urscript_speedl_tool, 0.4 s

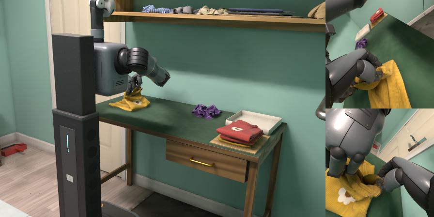R -159 521 2176, 0 100 0, -76 0 65, 0, tips 17 44 121, 24 57 125, 6 57 124, -13 52 121. L -225 523 2074, 0 100 1, -91 0 41, 0, tips 16 -44 121, 24 -58 125, 6 -58 124, -13 -52 121. Base. Camera 637, 1 29 96, 100 -3 0

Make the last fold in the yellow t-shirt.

speedl(in_tool([0.005, 0.063, 0.046, 0.00, 0.00, 0.00]), a=5) # right
rq_move(255) # right
set_thumb([0.000, 0.000, 0.000]) # right
set_index([0.000, 0.000, 0.000]) # right
set_middle([0.000, 0.000, 0.000]) # right
set_ring([0.000, 0.000, 0.000]) # right
speedl(in_tool([-0.011, 0.059, 0.047, 0.00, 0.00, 0.00]), a=5) # left
rq_move(255) # left
set_thumb([0.000, 0.000, 0.000]) # left
set_index([0.000, 0.000, 0.000]) # left
set_middle([0.000, 0.000, 0.000]) # left
set_ring([0.000, 0.000, 0.000]) # left
set_base([0.000, 0.000, 0.000])
